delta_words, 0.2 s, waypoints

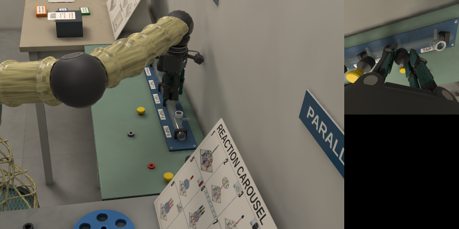R 54 783 1240, -1 100 0, -33 0 -94, 30. Camera 881, 4 58 82, 100 -7 0

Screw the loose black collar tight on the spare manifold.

R right 1 up 1 near 1 cw 27 close 5
